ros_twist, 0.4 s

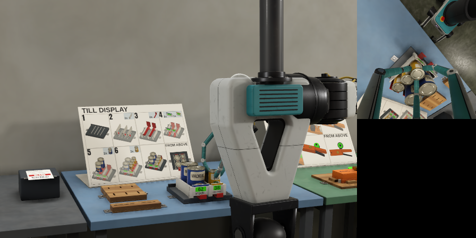R 462 -146 907, 8 23 -97, -18 96 21, 35, tips 0 -22 199, 21 13 199, -21 13 199. Base. Camera -892 672 1298, 89 -44 -14, -45 -89 2

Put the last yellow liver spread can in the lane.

twist: {linear: {x: -0.001, y: 0.001, z: -0.020}, angular: {x: 0.00, y: 0.00, z: 0.00}}
gripper: {position: 0.020}
thumb: {thumb_x: 0.000, thumb_y: 0.000, thumb_z: 0.000}
index: {index_x: 0.000, index_y: 0.000, index_z: 0.000}
middle: {middle_x: 0.000, middle_y: 0.000, middle_z: 0.000}
cmd_vel: {linear: {x: 0.000, y: 0.000}, angular: {z: 0.000}}
